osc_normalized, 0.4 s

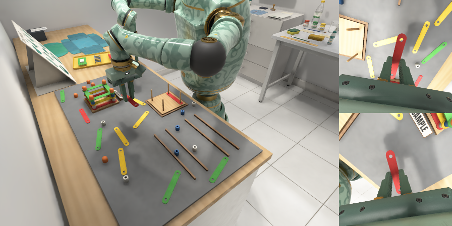R 403 -20 119, -1 0 -100, 99 -16 -1, 17. L 473 267 128, 0 0 -100, 94 35 0, 17. Base. Camera 508 908 550, -22 -75 -63, -95 30 -2

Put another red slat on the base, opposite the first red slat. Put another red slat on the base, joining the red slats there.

[0.000, 0.000, 0.000, 0.000, 0.000, 0.000, 0.84, 0.000, 0.000, 0.000, 0.000, 0.000, 0.000, 0.82, 0.000, 0.013, 0.025]
